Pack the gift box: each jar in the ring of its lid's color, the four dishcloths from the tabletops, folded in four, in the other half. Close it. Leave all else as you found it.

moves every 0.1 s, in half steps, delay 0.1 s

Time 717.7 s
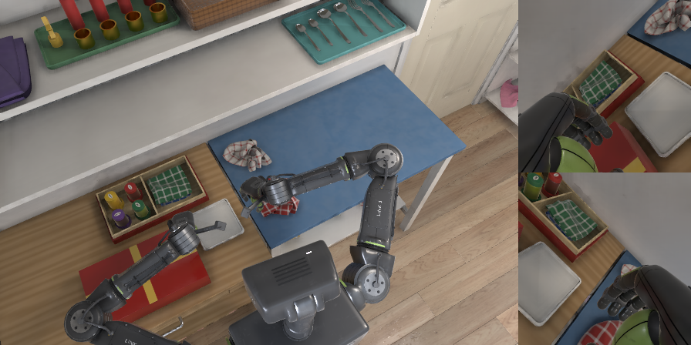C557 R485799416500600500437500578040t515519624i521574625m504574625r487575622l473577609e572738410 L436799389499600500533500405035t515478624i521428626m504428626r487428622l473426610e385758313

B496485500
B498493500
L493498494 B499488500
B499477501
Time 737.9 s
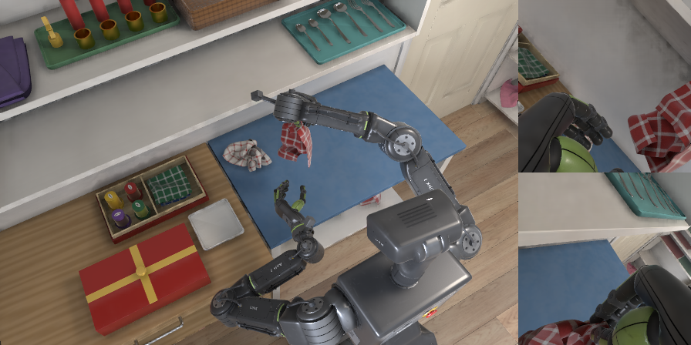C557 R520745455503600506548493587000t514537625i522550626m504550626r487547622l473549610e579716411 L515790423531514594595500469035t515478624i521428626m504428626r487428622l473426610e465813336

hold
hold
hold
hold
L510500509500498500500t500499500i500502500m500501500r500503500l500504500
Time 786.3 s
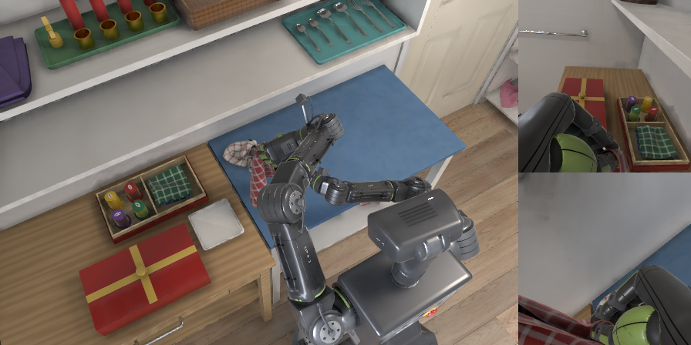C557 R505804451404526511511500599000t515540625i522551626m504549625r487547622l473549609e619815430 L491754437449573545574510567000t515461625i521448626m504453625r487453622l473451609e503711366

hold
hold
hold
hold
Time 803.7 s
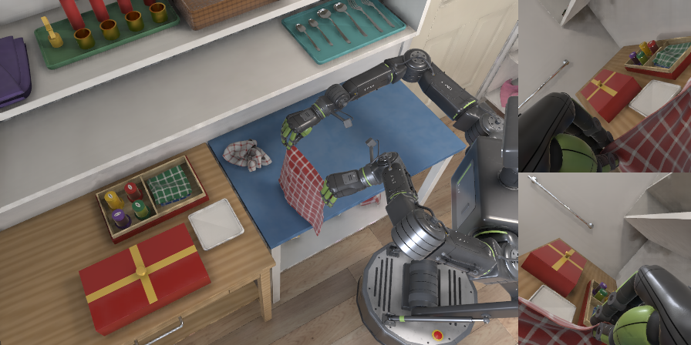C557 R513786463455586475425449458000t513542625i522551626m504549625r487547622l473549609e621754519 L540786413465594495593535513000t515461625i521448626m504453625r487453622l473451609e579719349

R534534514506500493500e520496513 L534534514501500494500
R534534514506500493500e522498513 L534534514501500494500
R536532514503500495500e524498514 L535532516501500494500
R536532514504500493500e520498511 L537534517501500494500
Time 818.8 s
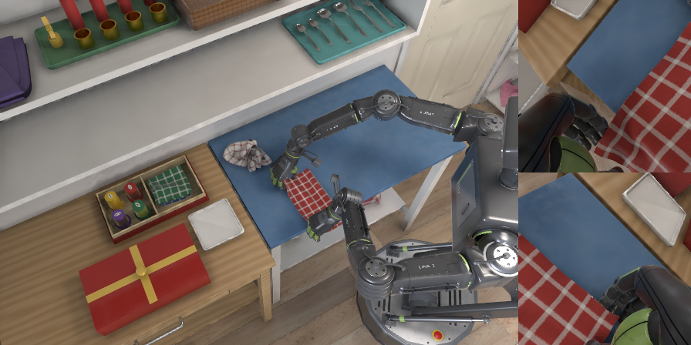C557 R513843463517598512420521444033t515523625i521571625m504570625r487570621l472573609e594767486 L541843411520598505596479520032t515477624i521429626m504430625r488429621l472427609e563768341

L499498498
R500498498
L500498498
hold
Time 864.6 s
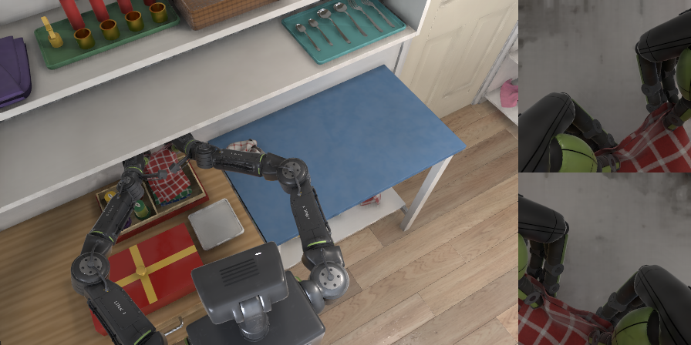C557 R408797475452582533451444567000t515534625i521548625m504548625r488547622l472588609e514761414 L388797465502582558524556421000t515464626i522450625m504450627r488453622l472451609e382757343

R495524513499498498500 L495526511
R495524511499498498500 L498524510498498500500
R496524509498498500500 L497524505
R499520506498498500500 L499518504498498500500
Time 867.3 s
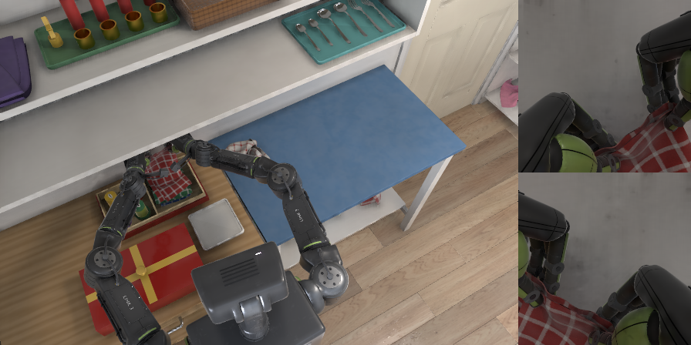C557 R406805480453583530448447567000t515533625i521548625m504548625r488547622l472588609e508765413 L386805469502583555528553420000t515464626i522450625m504450627r488453622l472451609e387761348

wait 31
R505486489500502500500 L504486491502500500500
R508474481502504500500 L508474485504502501500
R511464478503504503500 L507466479503504503500
R512464476505504503500 L507464477503506503500
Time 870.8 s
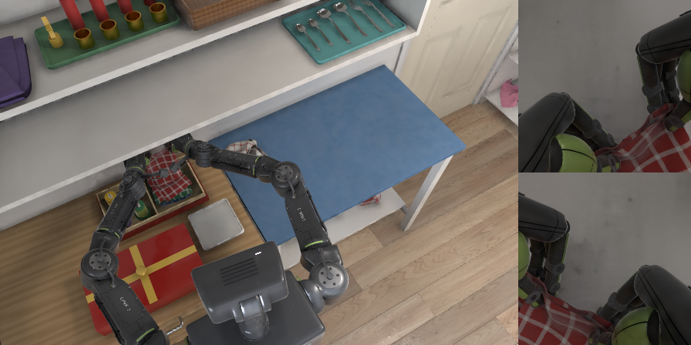C557 R407802478453583531450446568000t515533625i521548625m504548625r488547622l472588609e510764413 L387802467502582557527554420000t515464626i522450625m504450627r488453622l472451609e385761346

R512464476505504503500 L509464479504504501500
R512466476503504503500 L509466479506504501500e487480487
R512468476504506501500 L509468478505506503500e485482484
R511470472504506501500 L510468476503508503500e484486482
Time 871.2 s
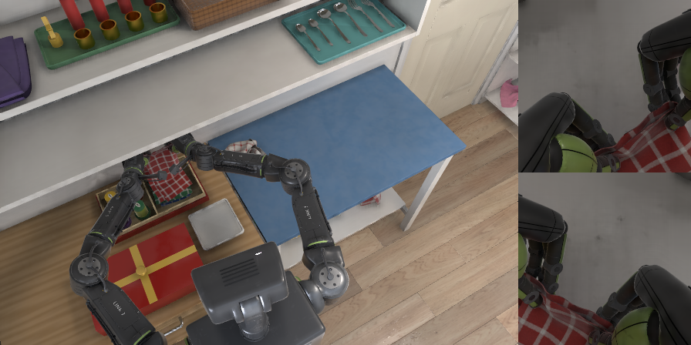C557 R410795473452581535453443568000t515533625i521548625m504548625r488547622l472588609e516762415 L388795463502580559523558421000t515464626i522450625m504450627r488453622l472451609e381757342

R514472468504506501500e516488502 L510472474504508501500
R514472468503506503500e514486501 L510472474504506501500
R514474468504506501500 L512474474504506501500
R515474469504508501500 L512474474504508501500
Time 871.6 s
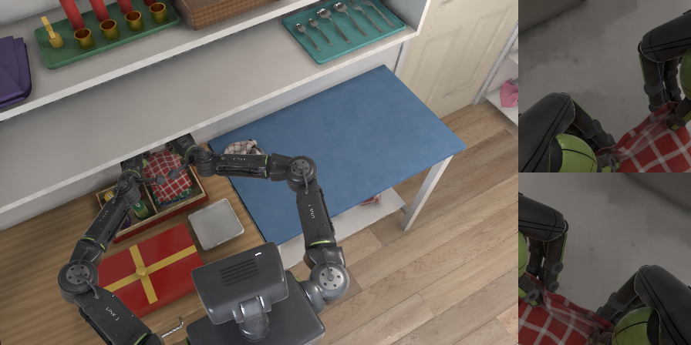C557 R412789467453579540457440568000t515533625i521548625m504548625r488547622l472588609e520759415 L391789458504579561518560422000t515464626i522450625m504450627r488453622l472451609e376755337

R514472466506508501500 L511474472506508501500
R514476466504506501500 L513474472505508503500
R514476466504508501500 L513478472504508501500
R516476467503508503500 L512476474504510501500
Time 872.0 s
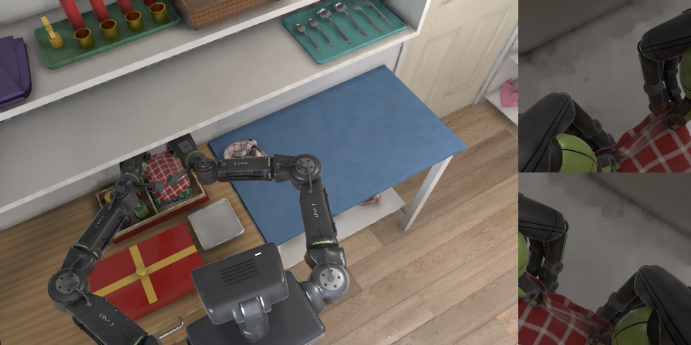C557 R415784461455577545462438568000t515533625i521548625m504548626r488547622l472588609e523757416 L393784453507577564513563423000t515464626i522450625m504450627r488453622l472451609e372754331

R514476466506508501500e502486499 L510476474504510501500
R514478466506510501500e499484498 L511478472504510501500
R514480464504510501500 L511478472504510501500
R514480464504510501500 L513480472504510501500
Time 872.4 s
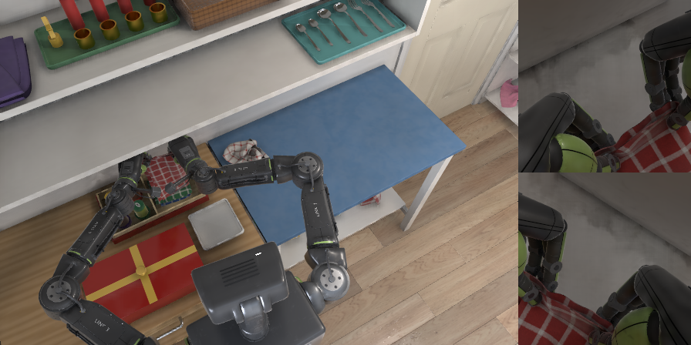C557 R418779454457574551467434568000t515533625i521548625m504548626r488547622l472588609e524755415 L395779447511575566507565425000t515464626i522450625m504450627r488453622l472451609e369752326

R516476467502508500500 L515478473504508501500
R516478467500506500500 L515480473502506500500
R515484473500506500500 L511482478500506500500
R511488480 L510486484
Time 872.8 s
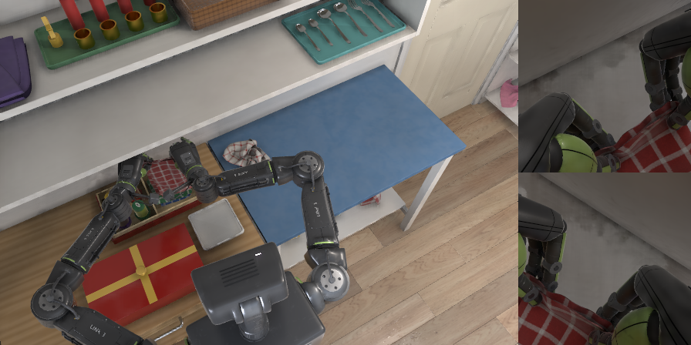C557 R421775447460574554472433569000t515533625i521548625m504548626r488547622l472588609e524753415 L398775442514573566503567426000t515464626i522450625m504450627r488453622l472451609e367751321

R507492489500502500500 L506492491500502500500
hold
L502498499
hold
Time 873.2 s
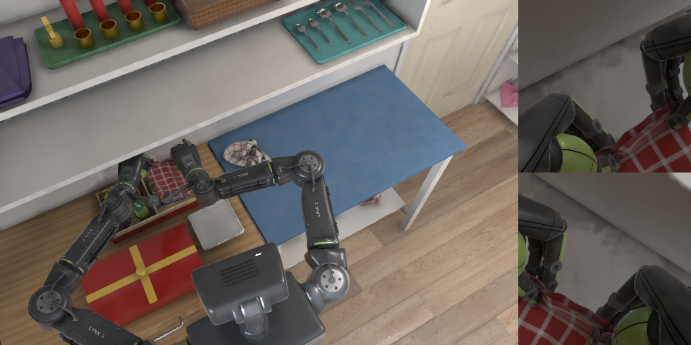C557 R422774445461574555473433569000t515533625i521548625m504548626r488547622l472588609e524752415 L399774441515573566502567426000t515464626i522450625m504450627r488453622l472451609e366749320

hold
hold
L502496499
hold
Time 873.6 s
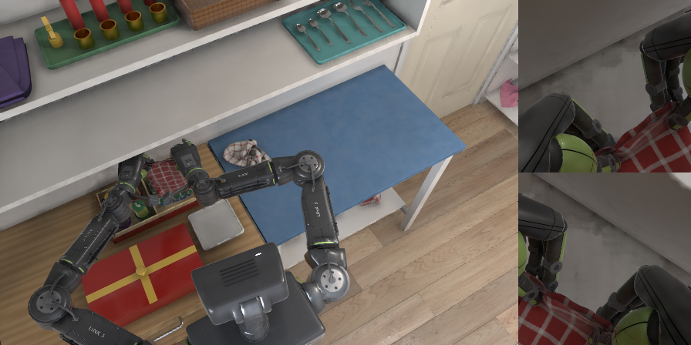C557 R422774445461574555473433569000t515533625i521548625m504548626r488547622l472588609e524752415 L399774441515573566502567426000t515464626i522450625m504450627r488453622l472451609e366749320

L502496500
hold
hold
hold
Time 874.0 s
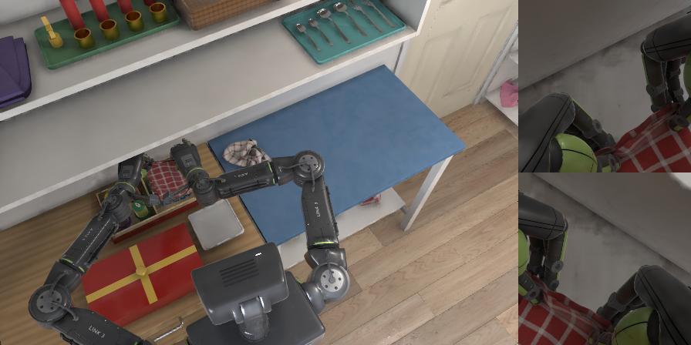C557 R422774445461574555473433569000t515533625i521548625m504548626r488547622l472588609e524752415 L399774441515573566502567426000t515464626i522450625m504450627r488453622l472451609e367749320

hold
hold
hold
hold
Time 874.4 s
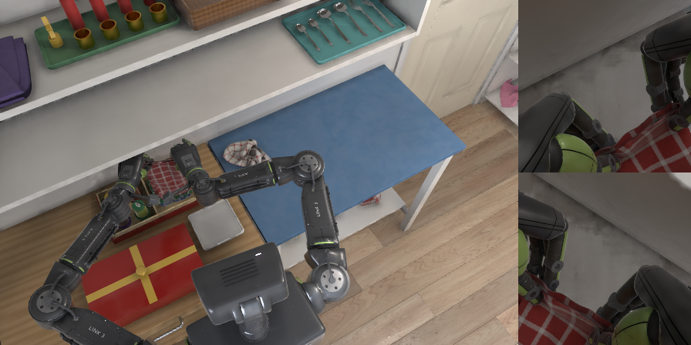C557 R422774445461574555473433569000t515533625i521548625m504548626r488547622l472588609e524752415 L399774441515573566502567426000t515464626i522450625m504450627r488453622l472451609e367749320

hold
hold
hold
hold
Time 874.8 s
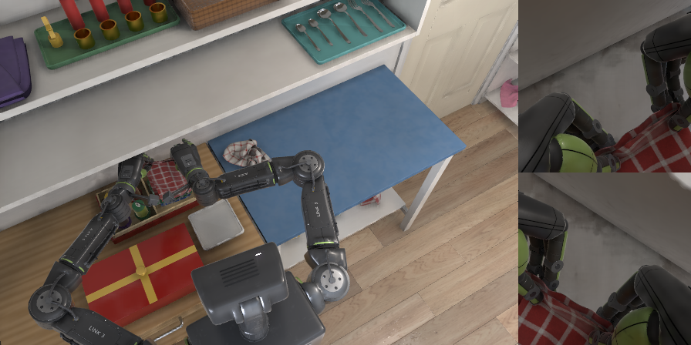C557 R422774445461574555473433569000t515533625i521548625m504548626r488547622l472588609e524752415 L399774441515573566502567426000t515464626i522450625m504450627r488453622l472451609e367749320

hold
hold
hold
hold
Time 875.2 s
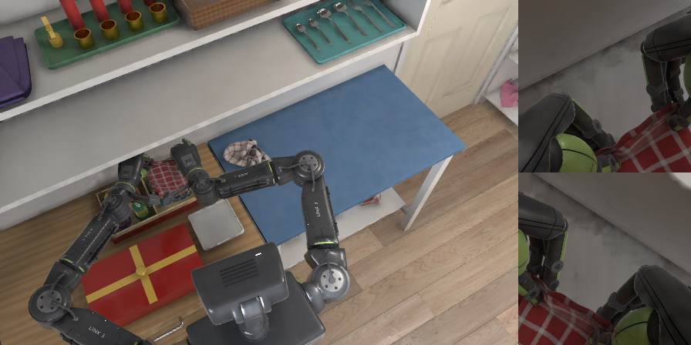C557 R422774445461574555473433569000t515533625i521548625m504548626r488547622l472588609e524752415 L399774441515573566502567426000t515464626i522450625m504450627r488453622l472451609e367749320

hold
hold
hold
hold
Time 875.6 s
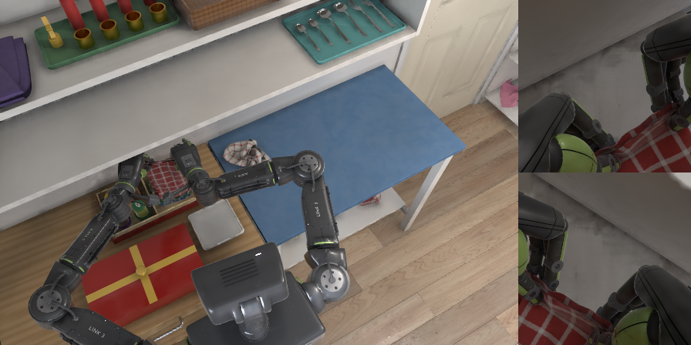C557 R422774445461574555473433569000t515533625i521548625m504548626r488547622l472588609e524752415 L399774441515573566502567426000t515464626i522450625m504450627r488453622l472451609e367749320

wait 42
R502508500 L502508499
R501520502500498500500e498508501 L502518500
R501528504e501510502 L501524502500498500500
R501528506500498500500 L499522504
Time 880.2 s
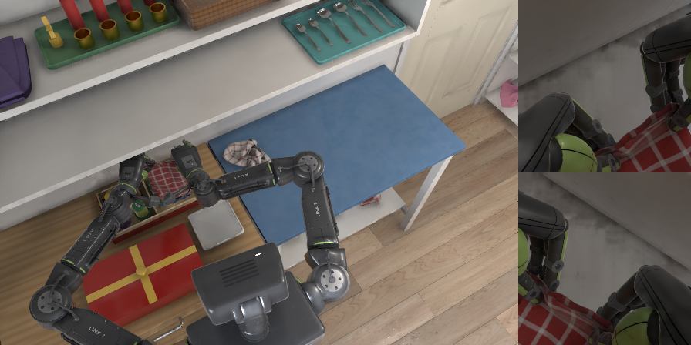C557 R422777446460574555472433569000t515533625i521548625m504548626r488547622l472588609e524753415 L399777441515573566502567426000t515464626i522450625m504450627r488453622l472451609e366751320

R499524512500498500500 L498520508500496500500
R496518518500496500500 L497516514498496500500
R493514521498496500500 L496512518498496500500
R491510522498496500500 L491510521498496500500
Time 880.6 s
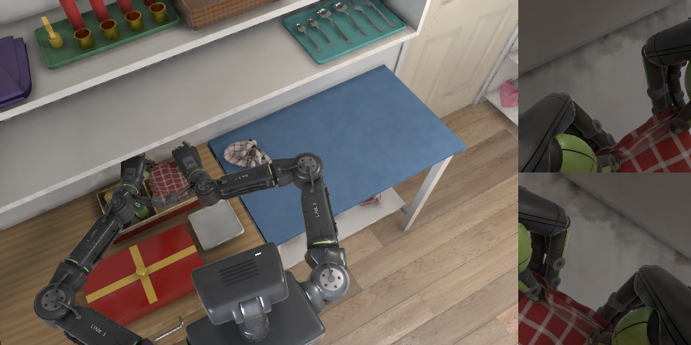C557 R421783449459574554470434569000t515533625i521548625m504548626r488547622l472588609e524756416 L398781444513574566504566425000t515464626i522450625m504450627r488453622l472451609e366755323

R488508524498494500500 L491508521498496500500
R490508526498494500500 L491508521498494500500e514494520
R490508524496494499500 L492508519498494500500e515496524
R490508524496492499500 L492508519498492500500
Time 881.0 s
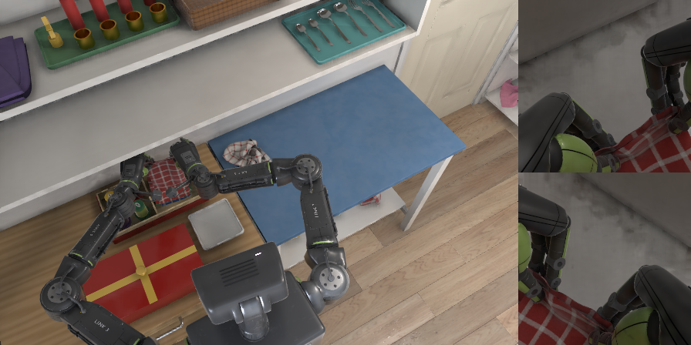C557 R418785455458575551467435569000t515533625i521548625m504548626r488547622l472588609e523758416 L396784449511575565507565424000t515464626i522450625m504450627r488453622l472451609e369755326

R490508524498492500500e498502500 L494510519496492499500
R490510524498494501500e496502499 L494510519496492499500
R490510524496494501500 L492508519498494501500
R490512524496494499500 L492512519496494499500
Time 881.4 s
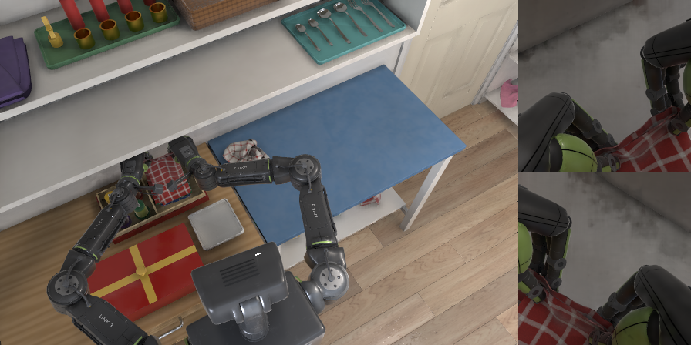C557 R415788460456577546463437569000t515533625i521548625m504548626r488547622l472588609e523758416 L393786453508577564512563423000t515464626i522450625m504450627r488453622l472451609e371755331

R491512522496494499500 L494514519496494499500
R491512522496494499500 L494512517496494499500
R491512522498494500500 L492514517496492499500
R491514522498492500500 L492512517498492500500
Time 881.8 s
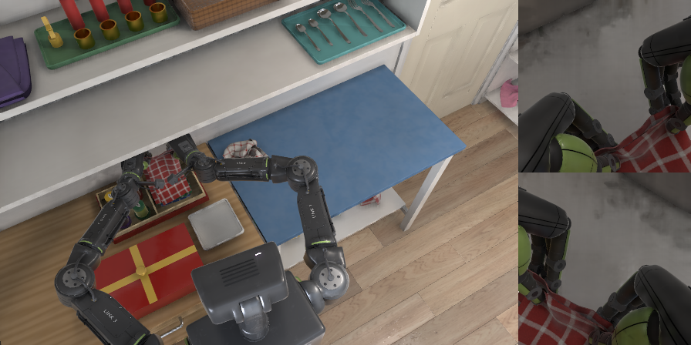C557 R413791466454579542460440569000t515533625i521548625m504548626r488547622l472588609e521760416 L391790457506579562515560422000t515464626i522450625m504450627r488453622l472451609e375755335

R491516521496492499500 L494516517496494499500
R493516521496494499500 L492516517496494499500
R493516521497496497500 L494516515496494499500
R492518519497496497500 L495520513497494497500
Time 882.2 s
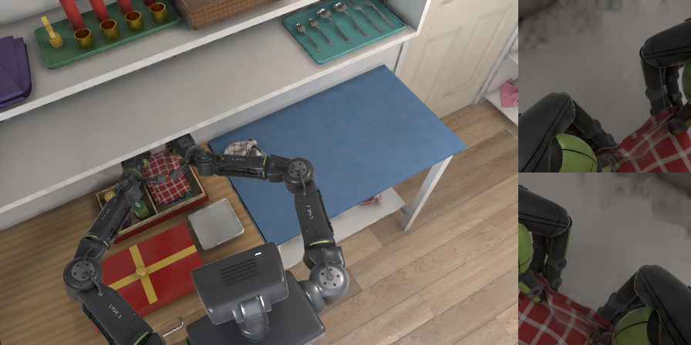C557 R411795471453580537455442568000t515533625i521548625m504548626r488547622l472588609e518762415 L389794461504580560520558421000t515464626i522450625m504450627r488453622l472451609e378756339

R492518517496496499500 L495520513497496497500
R494520517496496499500 L493520513496496499500
R492522517496496499500e477502493 L494520515496496499500
R494522517498496500500 L495520513498496500500
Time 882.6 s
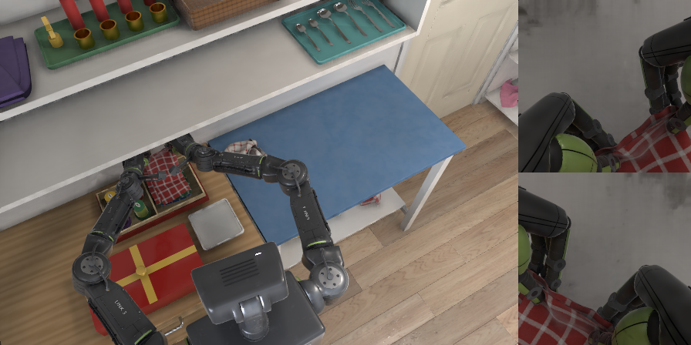C557 R409800475453582533452445568000t515533625i521548625m504548626r488547622l472588609e514763415 L388798465503582557523555420000t515464626i522450625m504450627r488453622l472451609e382758343

R494520515498496500500 L495522511498494500500
R495524513499496498500 L496524507498494500500
R493520511499496498500 L498520508498496500500
R496516507498496500500 L499516506498496500500
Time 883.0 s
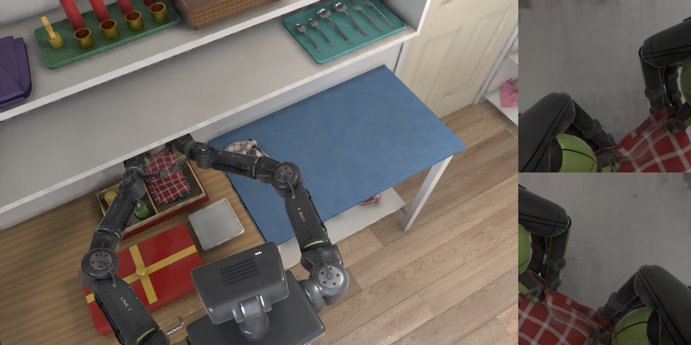C557 R407805478453583530449447568000t515533625i521548625m504548625r488547622l472588609e510764413 L386804468502583556527554420000t515464626i522450625m504450627r488453622l472451609e385760347

R500506502 L500508500
R502502499
hold
hold
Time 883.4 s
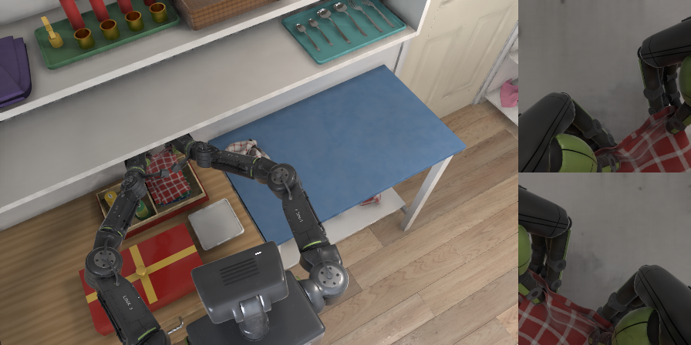C557 R406807480453583529449447568000t515533625i521548625m504548625r488547622l472588609e508765413 L386806469501583555528553420000t515464626i522450625m504450627r488453622l472451609e387762348

hold
hold
hold
L501500496
hold
L501498496
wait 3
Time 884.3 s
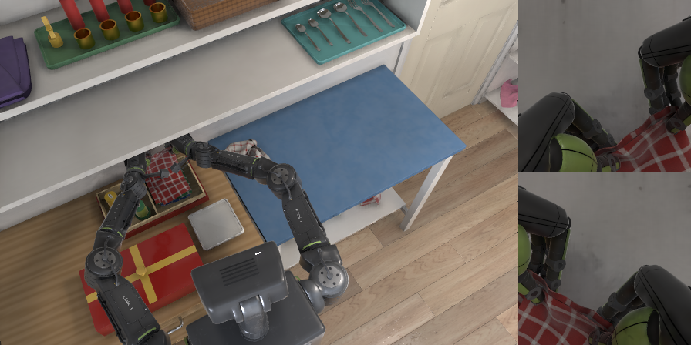C557 R406807480453583529449447568000t515533625i521548625m504548625r488547622l472588609e508765413 L386806469501583555528553420000t515464626i522450625m504450627r488453622l472451609e387762348

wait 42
R501506494500498500500 L503508495
R502516492 L504518491500498500500
R502522492500498500500 L503526488
R504522491500498500500 L503524488500498500500
R505520487500498500500 L505524487e497518495
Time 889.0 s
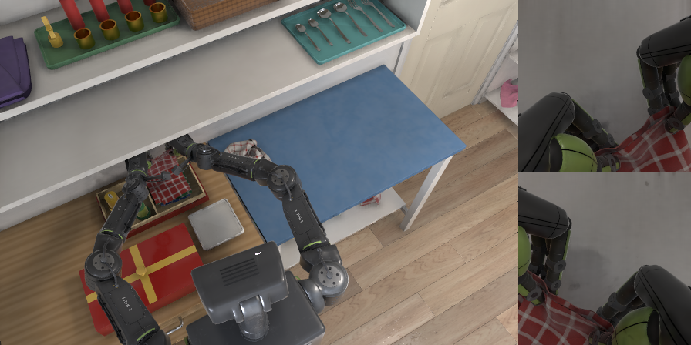C557 R406810479453583529448447567000t515533625i521548625m504548625r488547622l472588609e508768413 L386809468501583555528553420000t515464626i522450625m504450627r488453622l472451609e386765347

R506522485e502514500 L508522485500498498500e495518495
R508520485500498500500e506520501 L508520483e494520492
R508520485e510524500 L506520481500498500500e493522494
R508522483500498500500e510524500 L506520481e492522492
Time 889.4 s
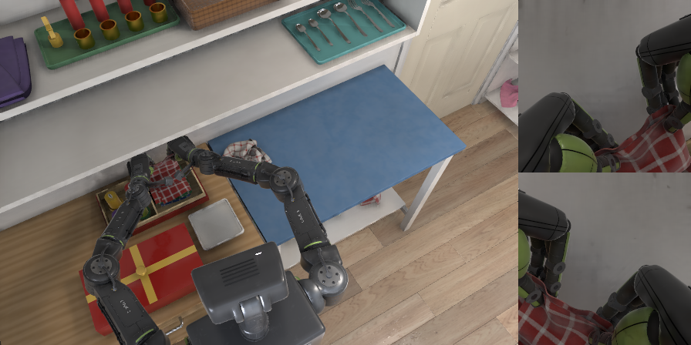C557 R407815477452583528447447566000t515533625i521548625m504548625r488547622l472588609e510771413 L387815465501583555530553420000t515464626i522450625m504450627r488453622l472451609e384769346

R506518481e510520500 L508520481500498500500e494520492
R510516482e512520501 L508516481e493518494
R511516480e514518501 L511516480e493516488
R511514480500498500500 L511514478e491514488
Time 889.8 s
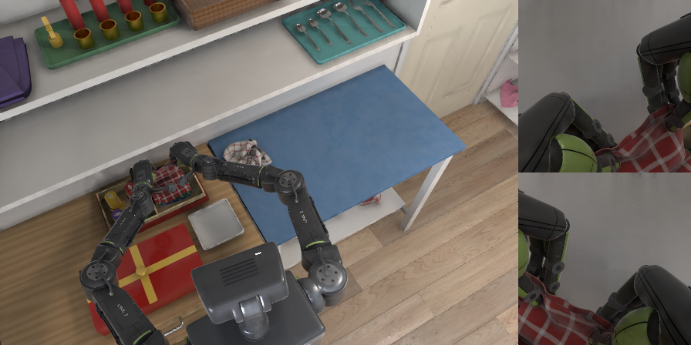C557 R409820473452583527446447566000t515533625i521548625m504548625r488547622l472588609e513776414 L389819462500583555531553421000t515464626i522450625m504450627r488453622l472451609e381773343

R511512478 L510512476502498500500e490514489
R511512478500498500500 L512512476e491514488
R509512478 L511512478500498500500
R511512478 L511510478
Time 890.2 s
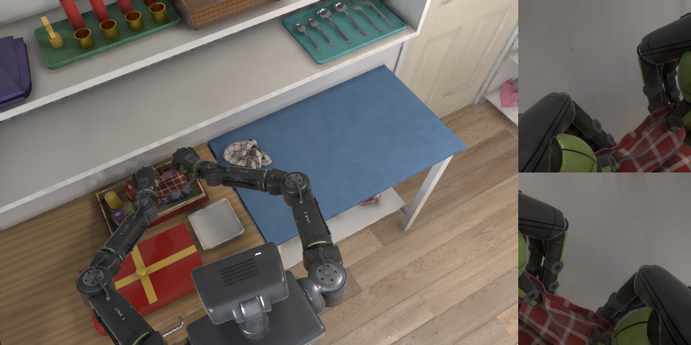C557 R411823470452583527445447565000t515533625i521548625m504548625r488547622l472588609e517779414 L391822458499583556531553421000t515464626i522450625m504450627r488453622l472451609e379776340

R512512476 L512512476
R512510476 L512510476
R512508476 L512508476
R511504478 L511508478
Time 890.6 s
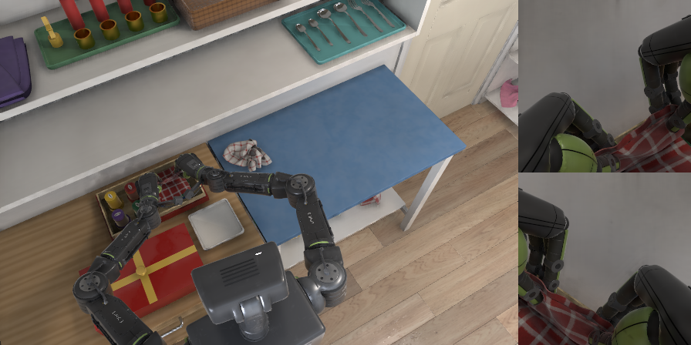C557 R413826464452584527445448565000t515533625i521548625m504548625r488547622l472588609e521783414 L393826453499583556532553422000t515464626i522450625m504450627r488453622l472451609e376779337

R510506482 L509506479
R507502489
L503498495
hold
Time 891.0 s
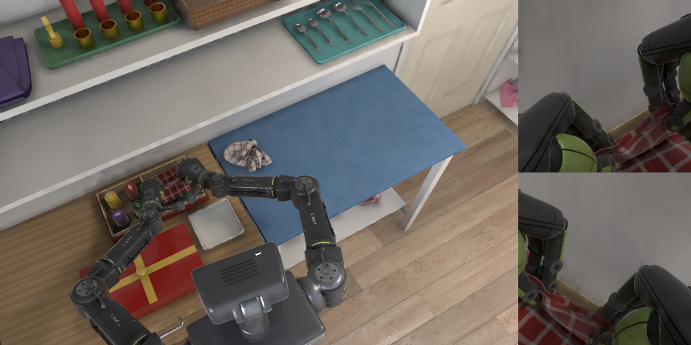C557 R415828461452584527445448565000t515533625i521548625m504548625r488547622l472588609e524785414 L395827449499583556532553421000t515464626i522450625m504450627r488453622l472451609e375780335

hold
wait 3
R500498500
hold
R500498498
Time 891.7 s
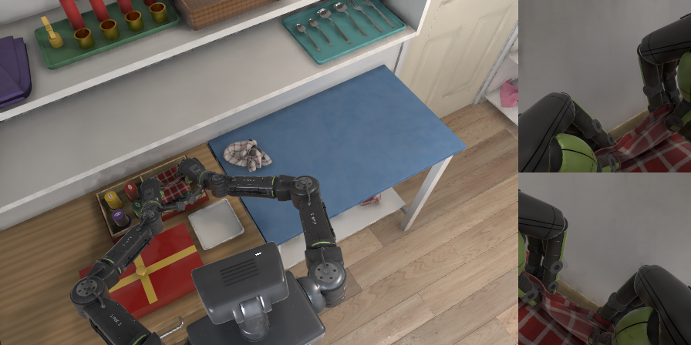C557 R415828461452584527445448565000t515533625i521548625m504548625r488547622l472588609e524784414 L395827449499583555532553421000t515464626i522450625m504450627r488453622l472451609e375780335

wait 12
Rt502517494i499494497m500496498r500501500l500501500 Lt502481493i498509496m500505497r500499500l500499500
R501496496t501508497i500503500m500505500r499508501l500495501 L503498497t501491497i499499500m500497499r499492500l498492501
R503496495t500496499i500515502m500515501r499514500l501490501 Lt500506498i499486500m500488500r499484501l498483501
Rt500489499i500519501m500519501r499520500l500485500 L501496494t500514499i499482501m501485500r500478500l500477500
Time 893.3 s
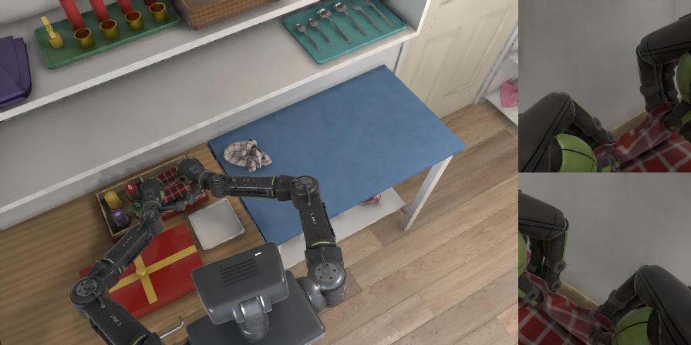C557 R415828461452584526445448565000t515535624i521551625m504551626r487551622l472586610e524785414 L395827449499583555532553421000t515462625i522448626m504448626r487449622l471447610e375780335

R503498497t500486500i500518500m500515499r500513500l501490499 L501496494t500517499i499481499m501487499l501483499
R501498494t500491500m500510499r500506500l500495499 Lt500511500i500489499m500489499r501491499l502492499
Rr501505499l500499499 L503498497t500503500i500496499l501498499
R503498497 L503498495l501499500
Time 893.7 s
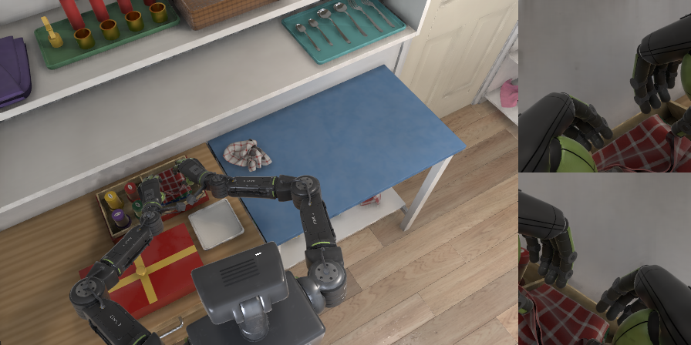C557 R415828460452584526445448565031t515523624i521570625m504569625r487566622l473573610e525785414 L395827448499583556532553421032t515477624i521429625m504432625r488430622l472428609e374780334

R503496497 Li500501500
R503496495r500502500 L501496496
R503496497502500500500
hold
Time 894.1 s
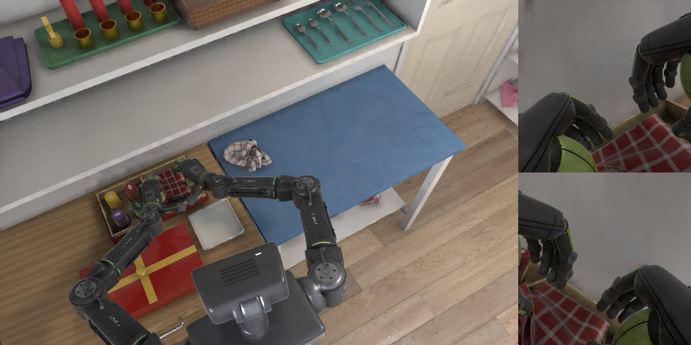C557 R415827460452583527445448565033t515523624i521570625m504570625r488571621l472573609e525785414 L396827448499583555532553421032t515477624i521430625m504429625r488429622l473427609e374780334

L502498499
hold
hold
hold
R509494486496500499500 L506496485499500498500
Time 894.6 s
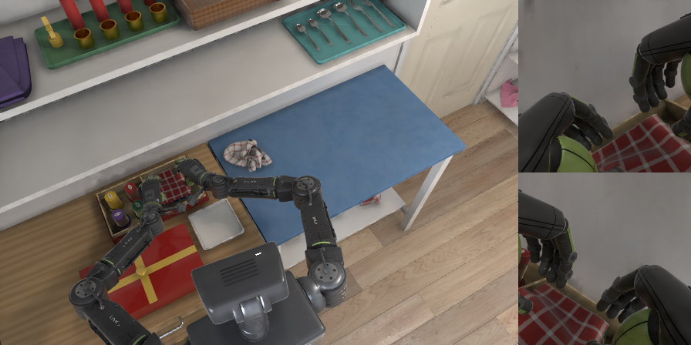C557 R415827460452583527445447565033t515523624i521570625m504570625r488571621l472573609e525785414 L396827448499583555532553421032t515477624i521430625m504429625r488429622l473427609e374780334

R516490475495500497500 L511492472495500497500
R521484470493500496500e519472506 L514484466493500496500e486474489
R522478468491500496500 L516480467491500496500e488466491
R519472472491500494500 L515476471489502495500
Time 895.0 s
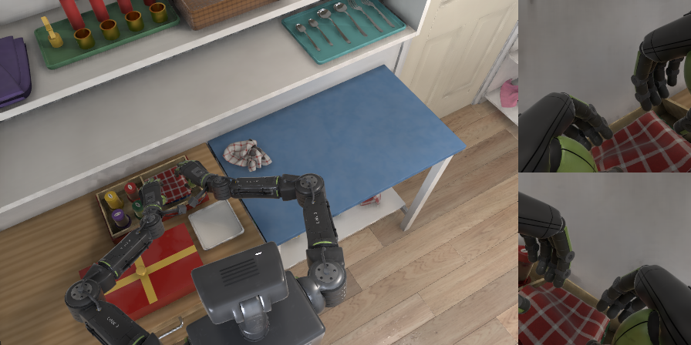C557 R418826456453585524444450567033t515523624i521570625m504570625r488571621l472573609e529782415 L398826443501585553533550420032t515477624i521430625m504429625r488429622l473427609e372778332

R517470473491500494500 L514470475489502495500
R514464476489502493500 L512464476491502494500
R513464478489502493500 L511462480491502494500
R513460480491502494500 L510458484491502496500
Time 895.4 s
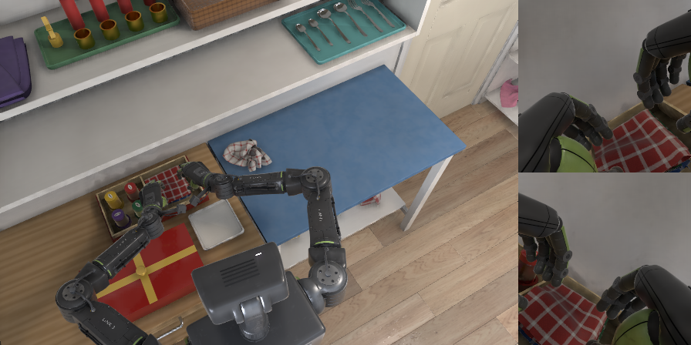C557 R422820450457588518443458571033t515523624i521570625m504570625r488571621l472573609e532774416 L401820438505588547534542416032t515477624i521430625m504429625r488429622l473427609e370771330

R512460484493500494500 L509458486491502496500
R509458486493500494500 L509458486493502496500e500458498
R509458486493500496500 L509458486493502496500
R509458486493502496500 L509458488493502496500
